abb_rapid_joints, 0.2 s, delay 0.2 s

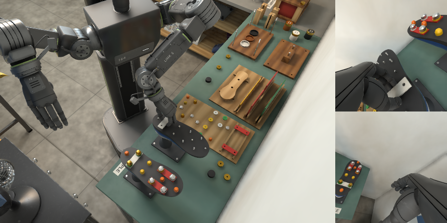R joints 6 122 25 100 -65 76 -158, 434 -368 476, 0 0 -100, 100 0 0, 81, tips 13 -10 103, 18 89 104, 3 90 105, -11 90 102, -24 88 86. L joints 124 -1 -119 104 86 -75 124, 469 -50 203, 0 0 -100, -93 -38 0, 20, tips 13 -22 104, 19 -55 105, 5 -55 105, -8 -35 52, -18 -34 47. Torso joints 662. Base. Camera 891 -315 1015, -47 30 -83, 52 85 2
T_ROB_R: MoveAbsJ [5.5,122.1,25.0,100.2,-64.6,75.8,-157.5], vmax, fine, tool0;
T_ROB_R: g_MoveTo 80.6;
T_ROB_R: Set_thumb [12.5,-10.4,103.3];
T_ROB_R: Set_index [17.8,89.0,104.3];
T_ROB_R: Set_middle [3.3,89.6,105.3];
T_ROB_R: Set_ring [-10.5,89.9,102.2];
T_ROB_R: Set_little [-23.7,87.8,85.8];
T_ROB_L: MoveAbsJ [124.3,-1.3,-119.2,103.6,85.8,-74.6,123.6], vmax, fine, tool0;
T_ROB_L: g_MoveTo 20.2;
T_ROB_L: Set_thumb [12.6,-22.2,104.4];
T_ROB_L: Set_index [19.4,-55.1,104.9];
T_ROB_L: Set_middle [5.4,-54.8,105.4];
T_ROB_L: Set_ring [-8.1,-34.5,52.1];
T_ROB_L: Set_little [-18.3,-33.8,46.9];
Set_torso [661.8];
Set_base [0.0,0.0,0.0];

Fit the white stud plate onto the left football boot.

T_ROB_R: MoveAbsJ [5.6,122.0,24.9,100.3,-64.7,75.7,-157.5], vmax, fine, tool0;
T_ROB_L: MoveAbsJ [121.9,-1.1,-119.1,103.7,83.4,-75.3,124.8], vmax, fine, tool0;
T_ROB_L: g_MoveTo 19.1;
T_ROB_L: Set_index [19.4,-55.2,105.0];
T_ROB_L: Set_ring [-8.1,-34.6,52.0];
T_ROB_L: Set_little [-18.1,-33.8,46.8];
Set_base [-0.2,0.2,0.0];
